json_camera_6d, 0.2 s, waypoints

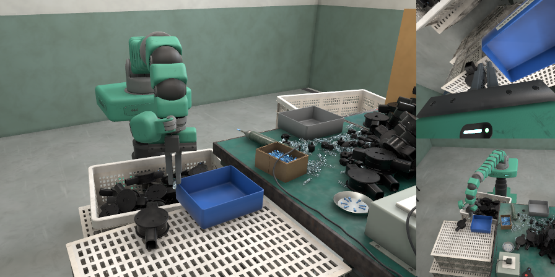R -81 97 856, 3 97 23, 100 -4 5, 7. Camera 473, 0 -92 -40
{"arm": {"position": [-0.081, 0.097, 0.856], "rotation": [-0.058, -0.230, 0.971, 0.998, -0.038, 0.051], "gripper": 0.007}}

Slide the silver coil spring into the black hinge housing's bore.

{"arm": {"position": [-0.085, 0.097, 0.855], "rotation": [-0.099, -0.230, 0.968, 0.995, -0.043, 0.092], "gripper": 0.005}}
